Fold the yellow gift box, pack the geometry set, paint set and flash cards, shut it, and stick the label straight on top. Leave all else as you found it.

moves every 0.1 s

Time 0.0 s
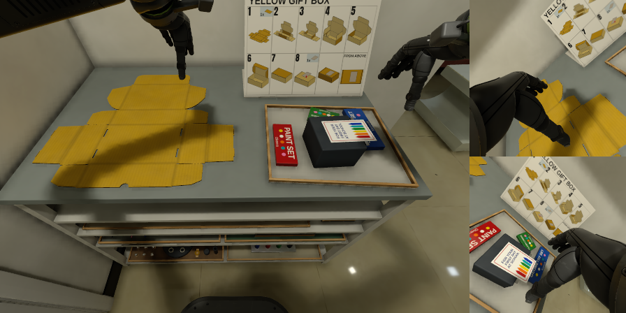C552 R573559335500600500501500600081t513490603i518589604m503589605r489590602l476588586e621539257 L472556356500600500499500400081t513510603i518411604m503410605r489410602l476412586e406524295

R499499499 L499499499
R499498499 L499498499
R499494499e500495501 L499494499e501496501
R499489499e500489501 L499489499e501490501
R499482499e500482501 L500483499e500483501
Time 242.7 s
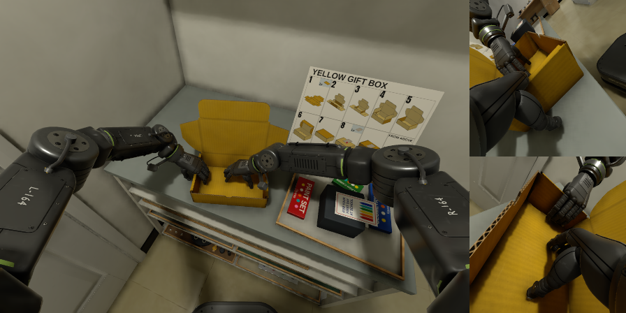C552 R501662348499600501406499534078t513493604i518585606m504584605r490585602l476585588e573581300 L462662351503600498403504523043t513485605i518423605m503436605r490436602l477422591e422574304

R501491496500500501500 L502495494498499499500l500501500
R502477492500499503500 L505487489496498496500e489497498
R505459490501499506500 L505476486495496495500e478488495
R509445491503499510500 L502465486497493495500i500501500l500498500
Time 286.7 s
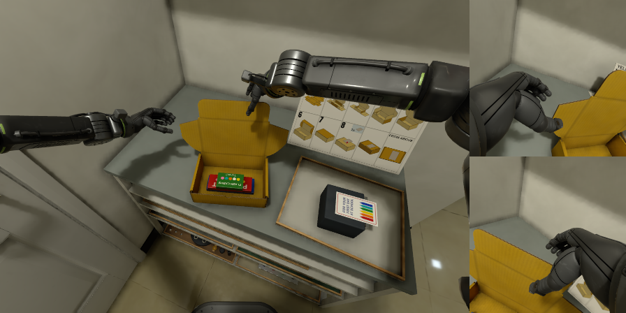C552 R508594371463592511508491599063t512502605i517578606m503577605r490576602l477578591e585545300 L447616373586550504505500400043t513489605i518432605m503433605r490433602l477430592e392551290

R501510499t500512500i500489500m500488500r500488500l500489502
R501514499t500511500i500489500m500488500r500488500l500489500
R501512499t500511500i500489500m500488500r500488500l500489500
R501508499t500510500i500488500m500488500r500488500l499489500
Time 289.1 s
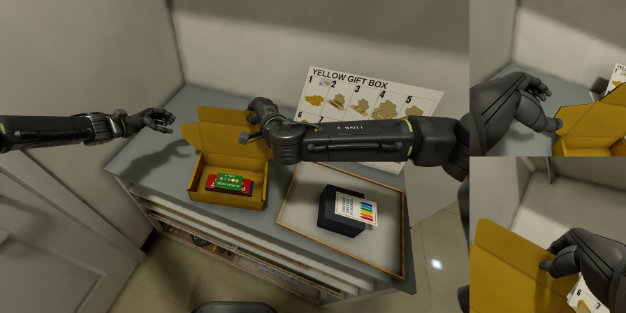C552 R507599362468576556506443582000t515536603i518546606m504543605r490541602l477541592e591559297 L447616373586550505505500400043t513489605i518432605m503433605r490433602l477430592e392551290

R498511485525500499500
R498513486525500499500
R499516488525500499500t504537473i498472483l502498499e494540493
R499518490525500499500t505538471i498474485l501498499e494546489
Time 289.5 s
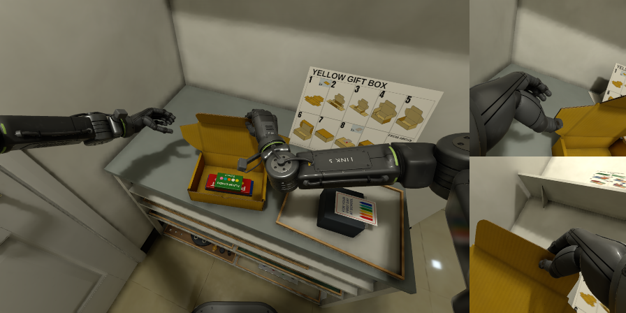C552 R507601358469558575504422562000t515537603i518546606m505544605r490541602l477542592e591569296 L447616373586550505505500400043t513489605i518432605m503433605r490433602l477430592e392552291

R499520492525501499500e493551485
R500522493525501499500e491553482
R500524495525501499500e489551481
R500524496525500499500e487548480
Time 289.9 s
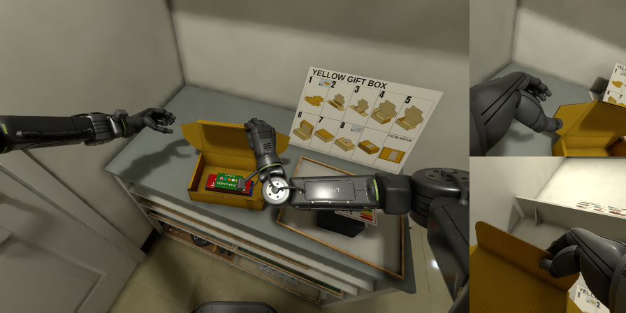C552 R507605357470534589502407536000t515537603i518546606m505545605r489544603l477543592e589585291 L447616373586550505505500400043t513489605i518432605m503433605r490433602l477430592e392552291

R500523497524500499500e485544480
R500519497518500499500e487532485
R500513497
hold
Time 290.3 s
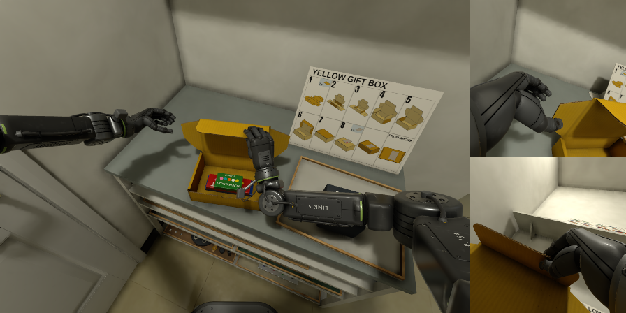C552 R507609356471516594499401517000t514536603i518545605m505545605r489545604l477544592e585596286 L447616373586550505505500400043t513489605i518432605m503433605r490433602l477430592e392552291

hold
Ri498476487l501496499
hold
R501500500500500500500
hold
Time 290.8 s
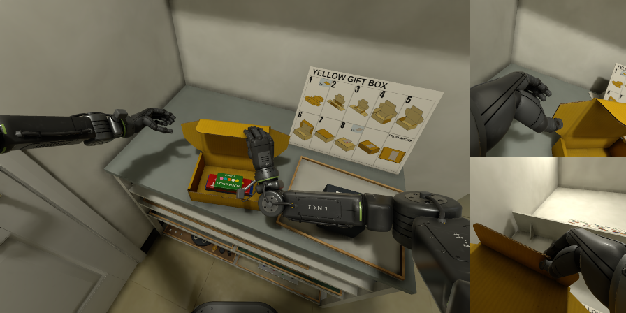C552 R507609356471516595499401516000t514536603i518545606m505545605r489544604l477543593e585596286 L447616373586550505505500400043t513489605i518432605m503433605r490433602l477430592e392552291

hold
hold
hold
R501499499500500500500
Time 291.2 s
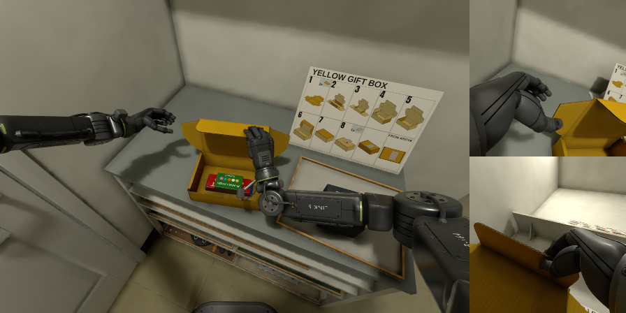C552 R507608356471516595499401516000t514536603i518545606m505545605r489544603l477543593e585596286 L447616373586550505505500400043t513489605i518432605m503433605r490433602l477430592e392552291

hold
hold
hold
hold
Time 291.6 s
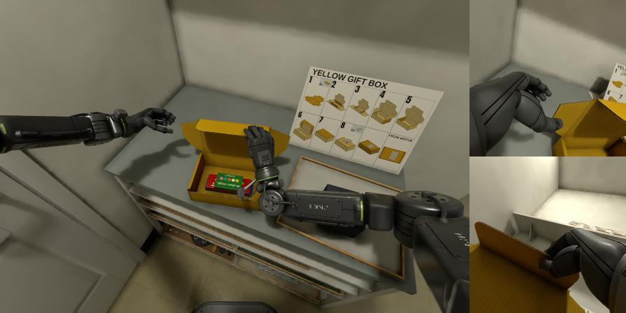C552 R507608355472515595498401515000t514536603i518545606m505544605r489544603l477543592e585596286 L447616373586550505505500400043t513489605i518432605m503433605r490433602l477430592e392552290

Rt504530482i498482491m499491495r501494497l500497499 L502499501500502500500t500496500i500503500m500503500r500503500l500503500
R501502496499500502500t501510496i500494498m500497499r500498499l500499500 L502499503500503500500t500493499m500501500r500504500l500504500
R500503477497499504500t500499500i500501500m500501500r500501500l500501500e506513484 L503499504500504500500t501478495i499511498m500505499e508502508
R501503458496499504500t500499500r500502500l500502500e512523469 L503499505500504500500t500498500i500501500m500501500e508504507
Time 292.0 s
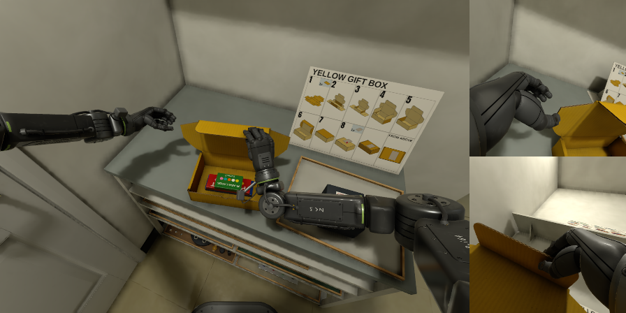C552 R506608354471516594499401516000t514534604i519546606m504545606r489545604l477544593e586597284 L447616374587550502503500400032t513480604i518437605m503435605r490436602l477434592e394551292

R508500455493498506500t500499500i499502500m501502500r500502500l500502500e519523461 L504499504500504500500t501486497i500508499m500506499e508505507
R517496465490498508500t500499499i499502499m501502499r500502499l500502500e524514464 L503499503500504501500t500510502i500497501m500500501e508505507
R524494480486497510500t499494499i500506499m501506499r500507499l499509500 L503499502t500508501
R528494490483496512500t499488500i500512498m500512499r501511499l500517498
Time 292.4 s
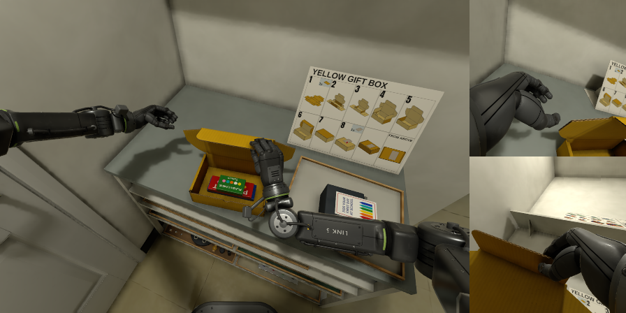C552 R511607341467525591507405529008t514530603i518551605m506551605r489551603l477551593e593602273 L448615375586550498498500400032t513482604i517438605m503437605r490436602l477434592e395552294

R530493496482496513500t499484501i500518498m499518499r501518498l501521497
R530493498481495513500i499516498m499517499r501515497l501510499
R530493498481495513500i499512499m498507500r501512497l500505500
R530493497481495513500i500501501m499499501l499500501
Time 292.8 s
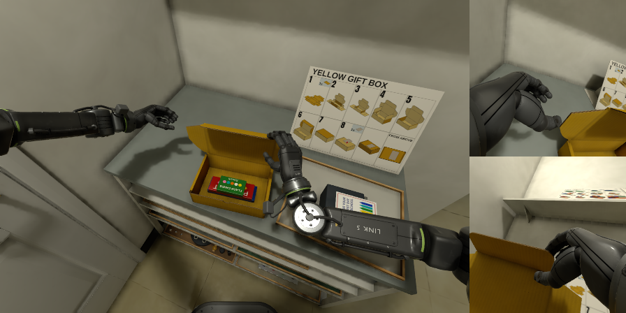C552 R519606340458537583517414548039t513517604i517569603m504569604r490568600l478565591e603595267 L448615375586551498498500400035t513484604i517437605m503437605r490436602l477434592e396552294

R530493497481496513500i500495502m499495501r500499501
R530494499481496513500t499499500m499494500r499495502
R527498505480496513500i500495501m500498500r499494502
R524502512481496513500
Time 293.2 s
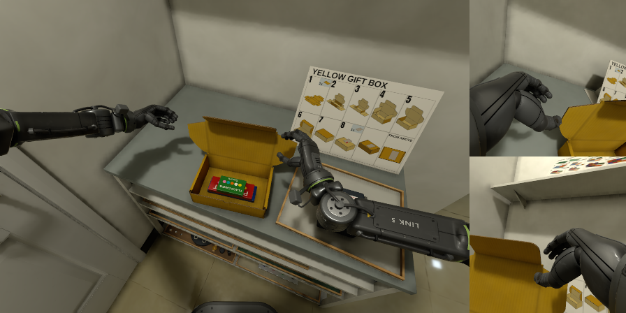C552 R529605340448547571527430567035t513516604i517564605m503563605r490566602l477566592e612586262 L448615376586551498498500400035t513484604i517437605m503437605r490436602l477434592e395553294

R522506517481495513500e512476497
R521507519481495513500
R522508520480495512500
R522508520480496512500
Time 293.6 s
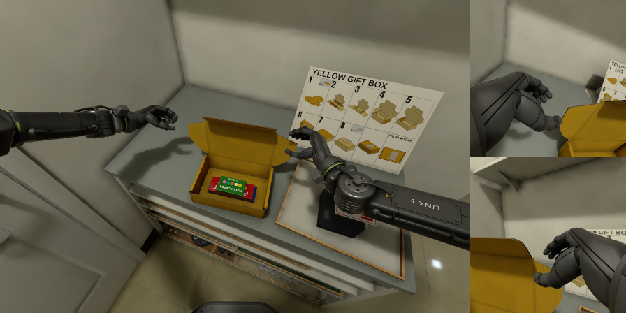C552 R536608347435553554531455583035t512516604i517563606m504563605r489564602l477566592e616579260 L448616375586551498498500400035t513484604i517437605m503437605r490436602l477434592e396553294

R522508520480496512500
R522508519481496513500 L501500499
R521508519481496513500 L507504499
R519509520481496512500 L515509498e502514501
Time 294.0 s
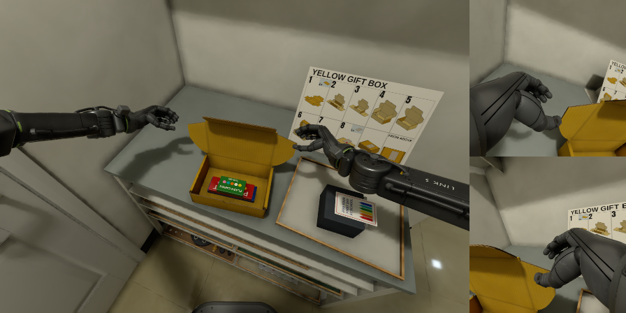C552 R543611353424553538532480592035t512516604i517563606m504563605r489564602l477566592e617574261 L449616376586551498498500400035t513484604i517437605m503437605r490436602l477434592e396553294

R510513523482496511500 L521512498e504518503
R497519524484496510500 L523513498e505518503
R476525523489498507500 L523513499
R462528519 L522513498
